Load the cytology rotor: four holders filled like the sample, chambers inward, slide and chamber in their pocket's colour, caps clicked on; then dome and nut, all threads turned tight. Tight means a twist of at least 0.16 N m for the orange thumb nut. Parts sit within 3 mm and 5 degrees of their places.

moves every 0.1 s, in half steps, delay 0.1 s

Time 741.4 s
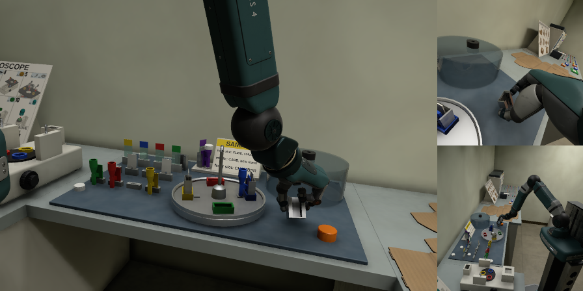C515 R542566393501590544599494510018t515523624i515568626m507544568e484441343

R497508492550532498500
R497508492546526496500
R496508495540520494500
R498504497524510495500
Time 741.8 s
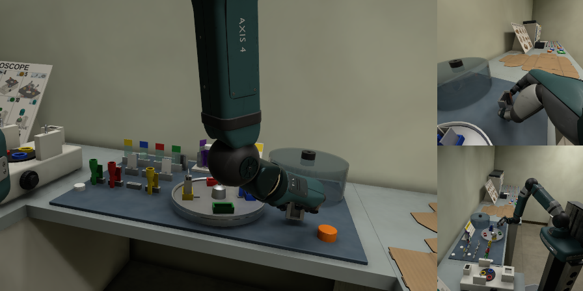C515 R542566392515570570599493486018t515523624i515568626m507544568e488447345

R499502498509504499500
hold
hold
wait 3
R500506500508502497500
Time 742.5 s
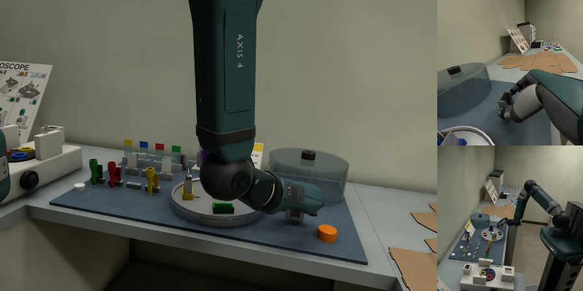C515 R542567392518564575598493482018t515523624i515568626m507544568e490451346

R499512498516506496500
R499514498514504495500
R499512498506502498500
hold
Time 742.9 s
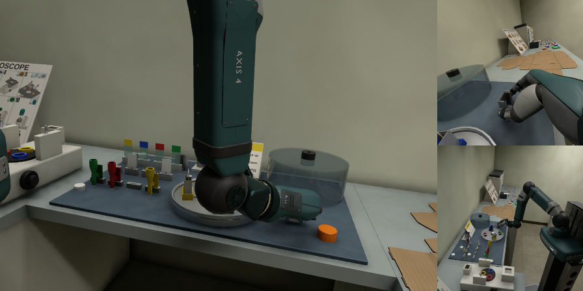C515 R542568392521558579598492479018t515523624i515568626m507544568e491456347

R500502500
hold
hold
Rt500504500i501496499
Rt500501500i500499500
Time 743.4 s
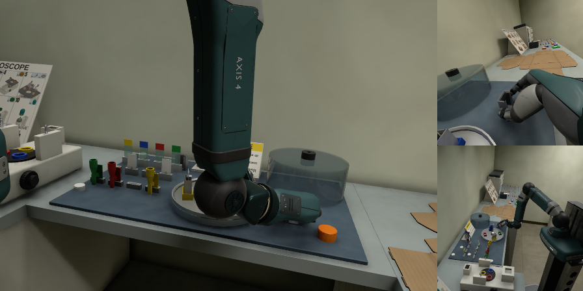C515 R542569392522557579597492479018t515523624i515568626m507544568e492457347

Rt500499500i500501500
Rt500497500i500503500
Ri500503500
hold
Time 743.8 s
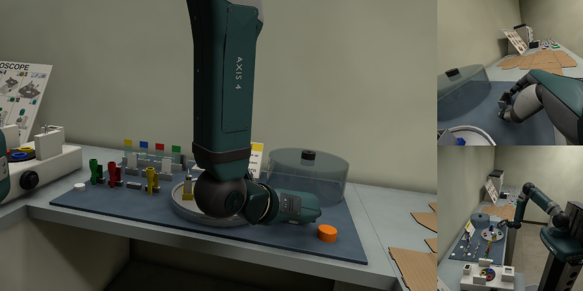C515 R542569392522557579597492479021t515521625i515570626m507544568e492457347

Rt500501500i500503500m500500502
Ri500501500m500500504
Rm500500505
hold
hold
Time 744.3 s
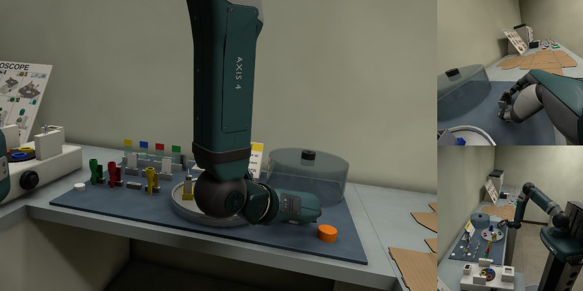C515 R542569392522557579597492479022t515521625i515573626m507544572e492457347

Rt500496500i500504500
hold
Rm500500501
Ri500502499
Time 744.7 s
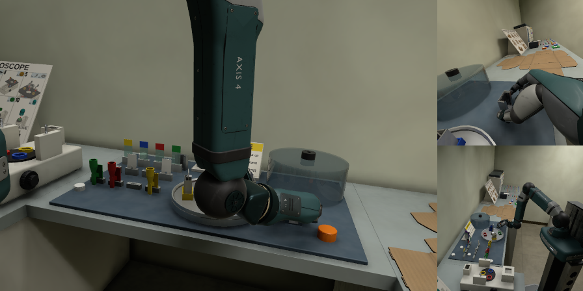C515 R542569392522557579597492479027t515518625i515576626m507544574e492457347

hold
hold
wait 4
R500478500
R500454500
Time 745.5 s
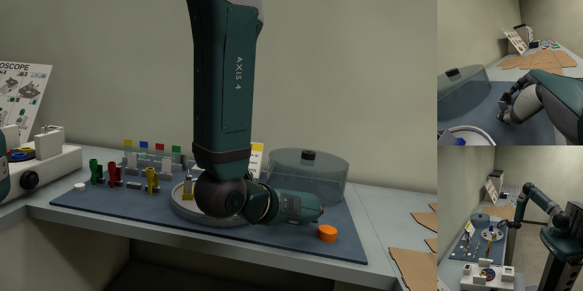C515 R542569392522557579597492479028t515517625i515577625m507544574e492457347

R497442500
R497444500
R500464500
R501486502
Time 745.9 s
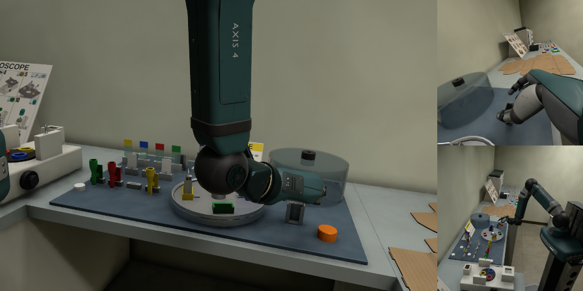C515 R542560392522557579597492479028t515517625i515577625m507544574e488447344

hold
hold
Rt508508500i505495500m499495502
Rt516519500i506491502m499499506
